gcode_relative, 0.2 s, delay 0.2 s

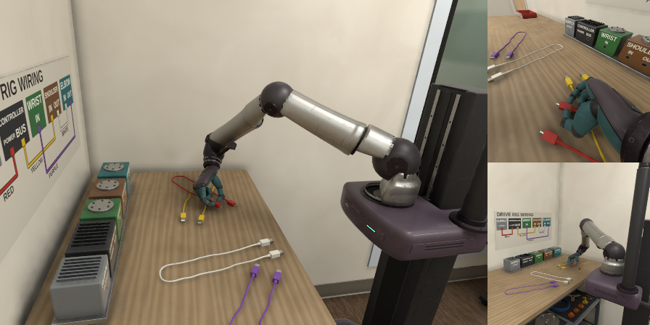R 485 -270 836, -31 45 -84, 82 57 0, 4, tips 18 32 108, 18 57 110, 6 43 65, -9 41 58, -20 38 54. Base. Camera 651 678 1380, -24 -90 -37, -97 23 7

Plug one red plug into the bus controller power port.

G91 G1 X18.7 Y23.9 Z11.4 A-0.2 B-0.2 C-11.1 S0.0
